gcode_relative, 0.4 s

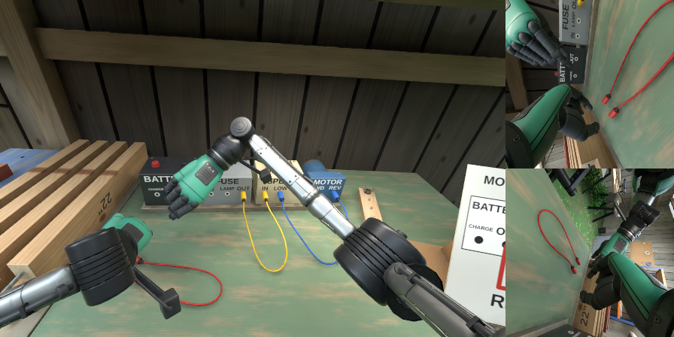R 585 -8 117, 36 54 -76, -83 55 -1, 16, tips 16 25 124, 15 69 125, 6 43 74, -10 40 66, -21 39 60. L 518 115 74, 32 56 -77, -86 51 1, 16, tips 15 -25 124, 15 -69 126, 6 -44 74, -10 -41 66, -22 -39 60. Base. Head -18 21. Camera 173 -29 464, 81 -29 -52, -30 -95 6

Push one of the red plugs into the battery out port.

T1 G91 G1 X0.0 Y0.0 Z0.0 A0.0 B0.0 C0.0 S16.0
T2 G91 G1 X2.2 Y-0.4 Z-43.3 A0.1 B0.1 C-0.2 S16.2
